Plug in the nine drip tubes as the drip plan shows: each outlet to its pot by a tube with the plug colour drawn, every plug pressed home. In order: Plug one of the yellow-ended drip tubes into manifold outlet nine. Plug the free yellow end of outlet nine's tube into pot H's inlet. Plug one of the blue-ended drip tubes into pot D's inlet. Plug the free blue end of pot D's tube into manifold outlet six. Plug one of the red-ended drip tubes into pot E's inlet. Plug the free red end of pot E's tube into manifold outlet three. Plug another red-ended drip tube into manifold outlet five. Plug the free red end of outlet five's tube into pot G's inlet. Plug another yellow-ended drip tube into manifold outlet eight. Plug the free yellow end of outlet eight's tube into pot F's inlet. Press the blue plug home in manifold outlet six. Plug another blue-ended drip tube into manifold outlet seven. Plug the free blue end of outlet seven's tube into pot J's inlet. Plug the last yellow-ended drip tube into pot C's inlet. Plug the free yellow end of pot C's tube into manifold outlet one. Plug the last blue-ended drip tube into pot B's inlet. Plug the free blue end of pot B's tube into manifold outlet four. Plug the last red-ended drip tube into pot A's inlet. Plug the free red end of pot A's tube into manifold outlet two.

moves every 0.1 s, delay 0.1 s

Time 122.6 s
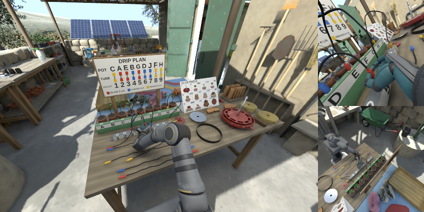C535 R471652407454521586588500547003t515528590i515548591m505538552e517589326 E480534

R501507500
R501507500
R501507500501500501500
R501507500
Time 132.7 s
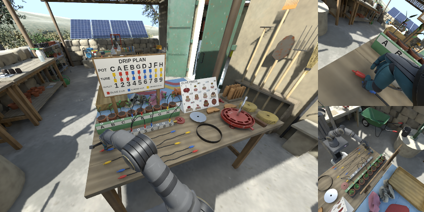C535 R410663363481598491457501590011t514522590i515557591m505536562e485580300 E480534

R495521497
R496519498
R497516498
R499510499
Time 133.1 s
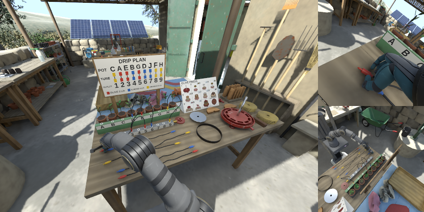C535 R408669362482598491454500589011t514522590i515557591m505536562e483583301 E480534

hold
hold
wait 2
Rt500505500i500495500
R501500500
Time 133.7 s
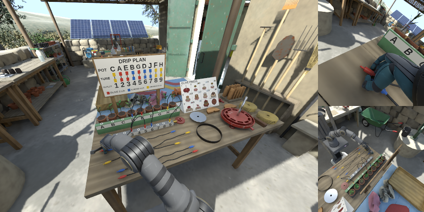C535 R408671362482598491453500588011t514522590i515557591m505536562e482584301 E480534

hold
Ri500495500
Ri500495500
Rt500501500i501495500
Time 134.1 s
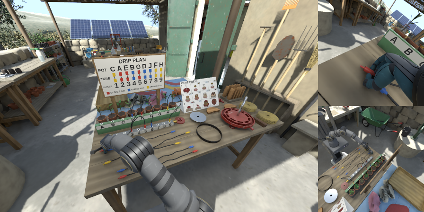C535 R408671362482598491453500588004t515527590i515552592m505536562e482584301 E480534

Rt500500499i500498499
Rt501507496i502493495m500500498
Rt502513492i503488491m500500497
Rt502514492i503487491
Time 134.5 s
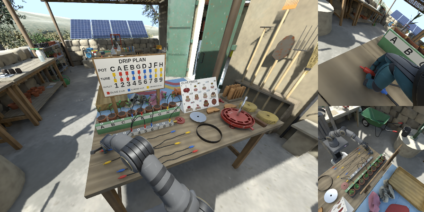C535 R408671362482598491453500588003t515527590i515549591m505536562e482584301 E480534

R500496501500498500500t502515493i503486493m500500497
R500491500502497500500t501510496i502490496m500500497
R502482501504493501500t501506498i501494498
R505471501508490501500t501505498m500500497
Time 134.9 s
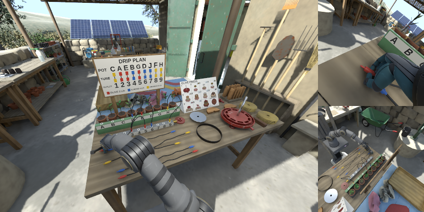C535 R408670362482598491452500588001t515529589i516548591m505537558e482584302 E480534

R514463504511486499500
R527460508515484497500t501506498m500500498
R542461513518483494500m500500498
R556463517520483492500
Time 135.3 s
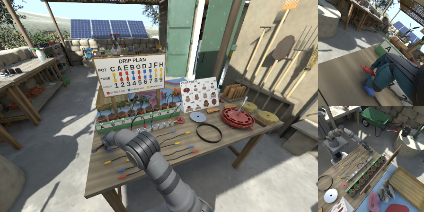C535 R411661363483599499441491581002t515528590i515548591m505537555e488577301 E480534

R564465520522483490500t501508497i502492496m500501498
R567466521524484488500t501510496i502491495
R568468521525485487500t501512495i502489494
R567469520526487485500t501513493i501488492
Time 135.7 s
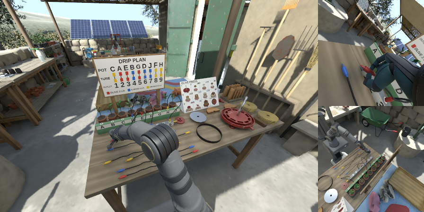C535 R429649370490598519427480565002t515528590i517548591m505537553e501567298 E480534

R566471520526489484500t501514492i502486491
R564473521526490483500t502514492
R564477525525492483500t502515492i502484490
R565483530524494482500
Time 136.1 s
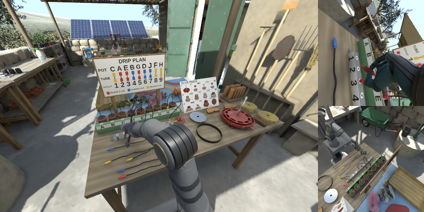C535 R450640377501589546415476548001t515529589i516548591m505538553e509560291 E480534

R566488535524496480500t502513494i503486492
R567492539523497479500t502509497i502490495
R567495542522498477500t501506498i501493497e492505507
R568496543521499477500
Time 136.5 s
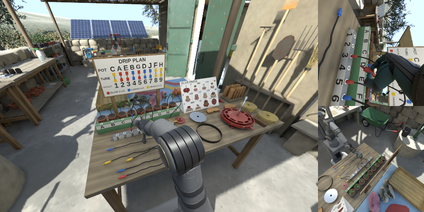C535 R470635387514572568409483537001t515529590i516548592m505538553e511558288 E480534

R567496544521500477500i500492496
R566497544520501477500t502508496
R558498545519502479500t502510495i502490494
R545500546517502483500t502512494i501489493
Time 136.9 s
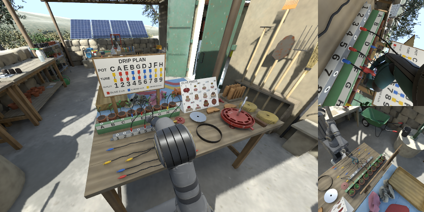C535 R491633401528550582406498534002t515528590i516548592m505538553e508561293 E480534

R529502548516501488500t502513493i501487491
R514504551514501493500t502515492i502486491
R502506553513501497500t503516492i501485490
R496507554512501499500
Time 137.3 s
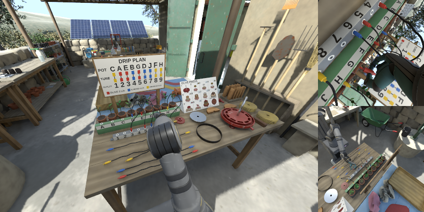C535 R503633416536530588407507536001t514529590i518547591m505538553e502569303 E480534

R493508552511501500500
R492508551511501501500t502516491i503484490
R493507544509500501500
R494506535507500501500
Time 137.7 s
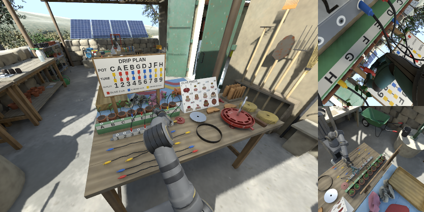C535 R502634433538519591407504538001t514529590i515547591m505538553e498582314 E480534

R496504523505500501500
hold
R499501506t503514492i502486491
Rt502510495i501490494
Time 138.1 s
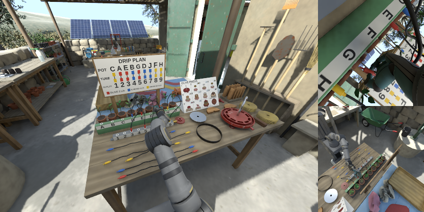C535 R500636442538513592407501538001t513529590i516547591m505538553e499591320 E480534

Rt502507497i501492496
hold
hold
Rt503508497
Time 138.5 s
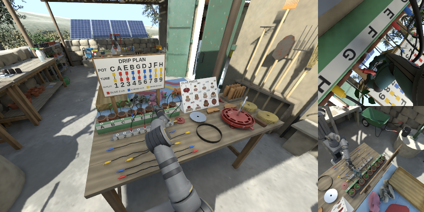C535 R500636442538512592407500538001t513528590i518547592m505538553e499592320 E480534

hold
hold
hold
R500500499499500504500
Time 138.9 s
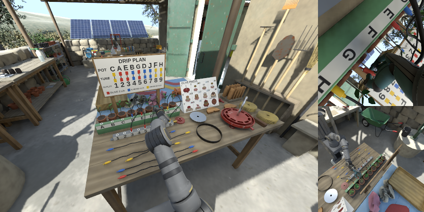C535 R500636443538512592407500538002t514528590i516547592m505538553e499592320 E480534

R500502499497501511500
R500503499496501517500
R500504499495500521500
R501505499496500519500
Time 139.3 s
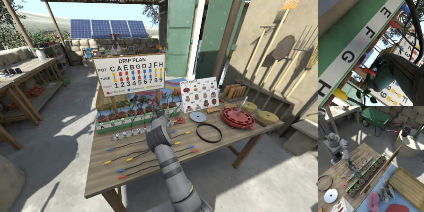C535 R500636442537518591408493538002t514528590i516547592m505538553e500591321 E480534

R501506499497499514500
R501507499
R500507499
R500508500499500501500
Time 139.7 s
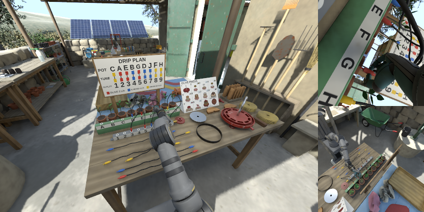C535 R500638442533527591410479539002t514527590i516547592m505538553e502591322 E480534

R501508500
R501507500t502510495
R500500501500500500500t502512494i501490494
R500499501t503513494i502488493
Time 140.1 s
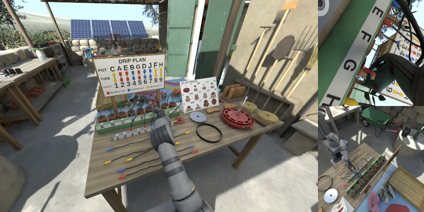C535 R500640442532527591410478538002t513528590i516547592m505538553e502591322 E480534

hold
R501500500
hold
R501500500
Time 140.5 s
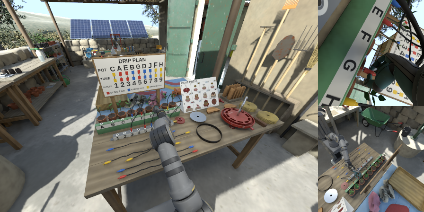C535 R500640442532527591410478538002t513528590i515547592m505538553e503591322 E480534

Rt503511495i502489494
R501496500t503508496i502492496
R501490500
R501488500
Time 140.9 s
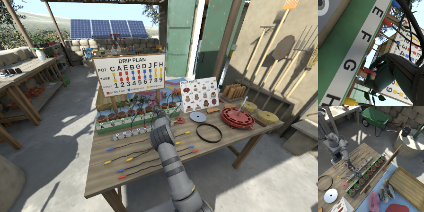C535 R500640442532527591410478538002t513528590i517547592m505538553e503591322 E480534

hold
hold
hold
hold
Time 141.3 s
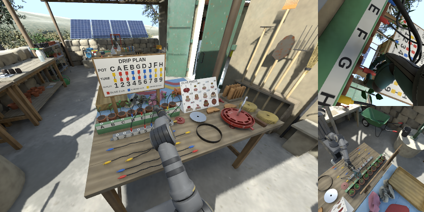C535 R500637442532527591410478538002t514528590i517547592m505538553e503589321 E480534

R500500500499500500500
R500502501
R500504502498500499500
R501506502
R501506501
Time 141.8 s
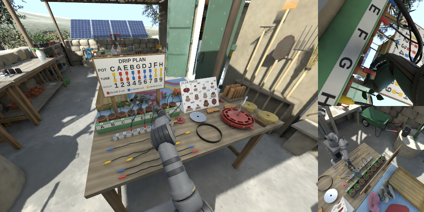C535 R500638442532528590410479539002t514528590i517547592m505538553e503590322 E480534

R501507500
R500507500
R500507500
R500506500
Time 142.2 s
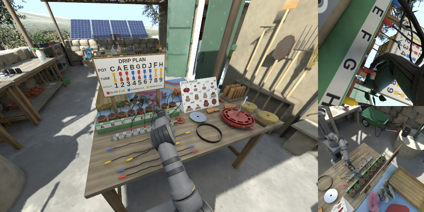C535 R500640442532529590410480539002t514528590i517547592m505538553e503591322 E480534

hold
Rt502509496i500491495
Rt502511495i500490494
Rt503513494i501488493
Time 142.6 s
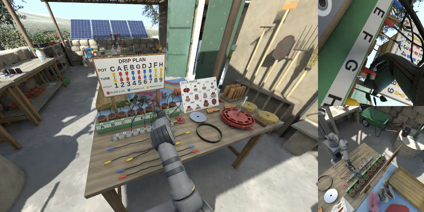C535 R500641442532528590410480539002t513528590i517547592m505538553e503592323 E480534

Rt504514493i502487492
Rt504516492i503485491
Rt504517491i503485490
R501502501
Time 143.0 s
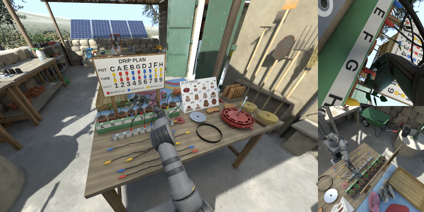C535 R500641442532529590410480539001t513528590i515547592m505538553e503592323 E480534

R501504501i503485490
R501505501
R501506500
R501507500
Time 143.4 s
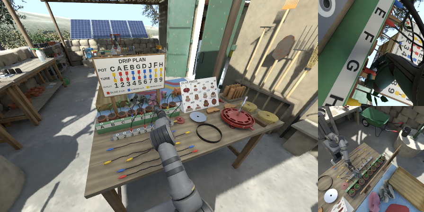C535 R500641442532529590410480539001t513529590i516547592m505538553e503592323 E480534

R501508500
R501510500
R501511500
R501512500
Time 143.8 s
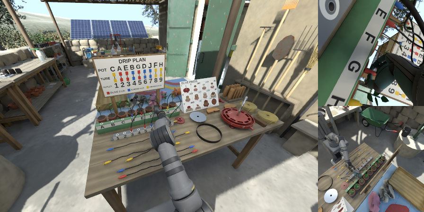C535 R500642443532528590410479538001t512529590i516547592m505538553e503593323 E480534

R501512501
hold
hold
hold
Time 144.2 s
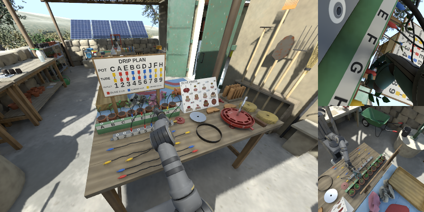C535 R500644443532528590410479538001t511529589i516547592m505538553e503594324 E480534

hold
Rt505511495i502488493
R501506501t502503499i501496499
R501505501t500499500i500501500
R500504500t500498500
R499501497t501498500i500501499
R498498491t501498500i500502499
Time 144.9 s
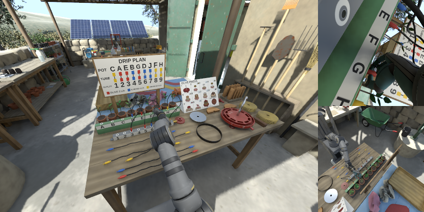C535 R500645442532529590410480539003t510528589i516549592m505538553e503594324 E480534

R499495479499501500500t501494500i499508499m500500502
R502493466498502500500t502494501i498508499m500500505
R507489451496503501500t503497501i499505500m500498506
R512488440494504502500m500499506
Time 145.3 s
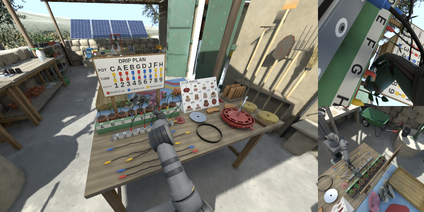C535 R500644437533529590410480539011t511523590i515555591m505537554e501589320 E480534

R517487433491506502500t502501500m500500505
R521488432489508503500
R525491438484511505500m500500502
R527494445480514508500
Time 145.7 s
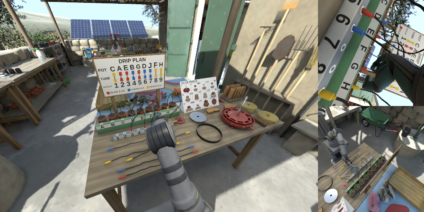C535 R504640418537537585413482546012t514522590i515557591m505537561e501574308 E480534

R530498452476518511500m500500501
R531501457474520513500
R532505460473522516500
R532508461473522518500
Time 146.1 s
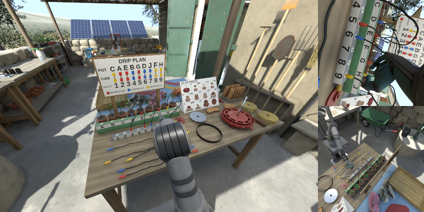C535 R513640402545558568424486563011t514522590i515557591m505537562e509562296 E480534

R532514463474523520500
R532519465476523521500
R531523468479523522500
R529525470481523522500
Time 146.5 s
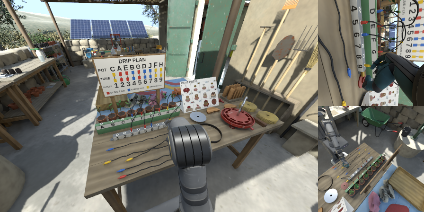C535 R523644389543582538443492582011t514522590i515557591m505537562e517558290 E480534

R526528472484521521500
R523530476487519519500
R518529481490514515500
R513524487494510511500
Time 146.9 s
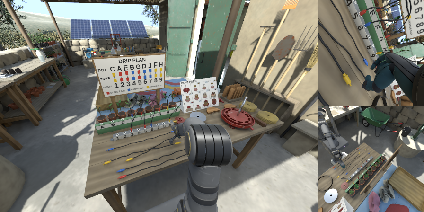C535 R531653379529595513465498594011t514522590i515557591m505537562e528557290 E480534

R507515492496506507500
hold
R501503499
hold
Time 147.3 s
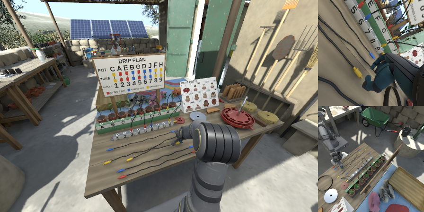C535 R534659375521598505474501596011t514522590i515557591m505537562e533559292 E480534

hold
hold
hold
R497505500
R493511499501500500500
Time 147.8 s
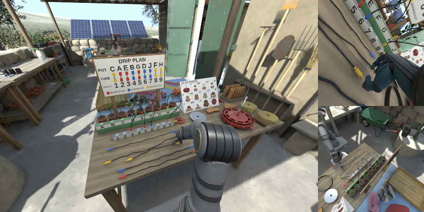C535 R534660375520598504474501597011t514522590i515557591m505537562e533559292 E480534

R490517498
R490520498
R493520498
R497519499
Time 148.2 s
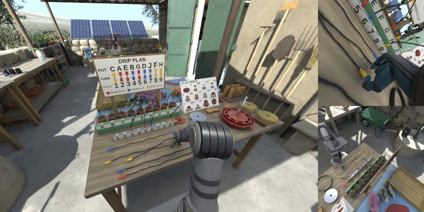C535 R531665375520598505474500597011t514522590i515557591m505537562e531560295 E480534

R500516500
R502514501
R502509501
hold
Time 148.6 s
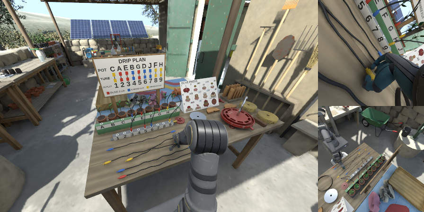C535 R531670374520598505474500597011t514522590i515557591m505537562e530562299 E480534

hold
hold
R500501500500501500500t501502500i500498500
Rt501505500i500496500
hold
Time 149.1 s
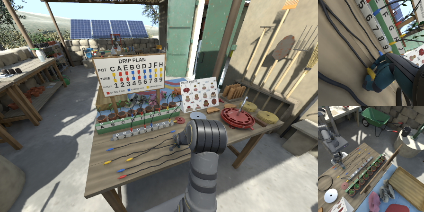C535 R531671375520598505474500597010t514523590i515556591m505537562e531562300 E480534

R501501500500500500500i500496501
R501501500i500496501
Rt500501500i501496501
Rt500501500i501496500
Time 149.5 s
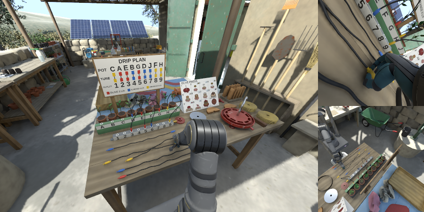C535 R531671375520598506474500597004t515527590i515551591m505537562e530562300 E480534

Rt500500499i500498499
Rt501507496i501493496m500500498
Rt501513493i502488493m500500497
R500500500t502514492i503487492
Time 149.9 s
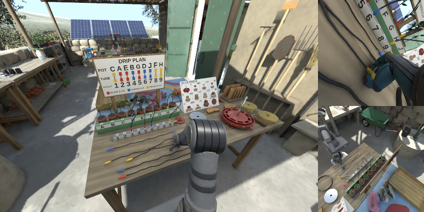C535 R531671375520598505474500597002t515528589i515549590m505537561e530562300 E480534

R500494500499501502500t501511495i501490495m500500497
R500488501499503504500t501509497i501491497m500500497
R500476502498508508500t501505499i501494499
R500467504498512511500i501494498m500500497
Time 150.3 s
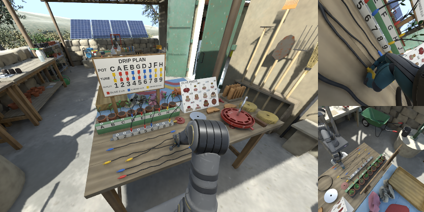C535 R531669374518598504476500597001t515529589i515549591m505537558e531562299 E480534

R497464507498518514500
R494466511499523516500t501506497m500500498
R490471516500528517500m500500498
R487475519501531517500
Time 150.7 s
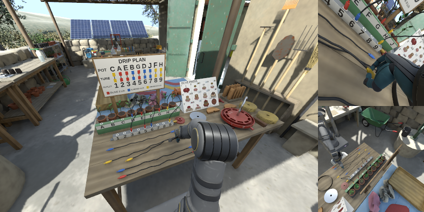C535 R529659377504600501495500600002t515528590i515549592m505537555e532559293 E480534

R486478520502533517500
R485479520504534517500i501493496m500501499
R485479520505534516500
R485479520507534516500t501507497m500501499
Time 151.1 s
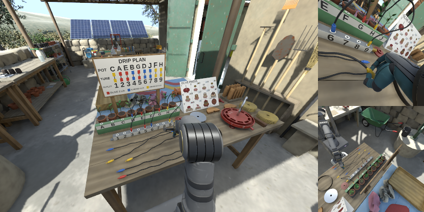C535 R525652382486599504530500595002t515528590i515549591m505537554e523558292 E480534

R485481520509531517500t501509496i502491495
R484482520513528519500t501510495i502490494
R485487519516523522500t501512494i502489493
R484491519520518524500t502513493i503487492
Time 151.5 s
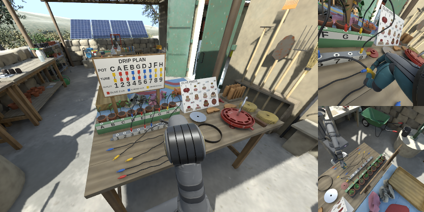C535 R519646389471593521559500580002t515529590i515548591m505538553e514559292 E480534

R485495519523515525500t502515492i502486491
R486497518525513525500t502510495i499490494
R486497518526512525500t502506498i500494497m500500499
R485498518527511524500t502507497i501493496
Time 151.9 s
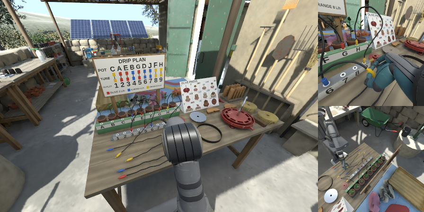C535 R514644396454575548572500569001t514529589i516548591m505538553e513560293 E480534

R485499520527511523500t502507497
R485503523526511521500t502509496i502492496
R489509528523511518500t502510495i502490494m500500501
R492515533520511515500t502512494i501489493
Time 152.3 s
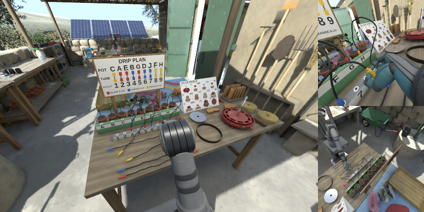C535 R509642403447546571580500560002t515528590i517548591m505538552e511564300 E480534

R496522538516511511500t502513493i500487492
R499525539513511508500t503515492i497487491
R500523534510509506500
R500517526507507504500t504516492i501485491
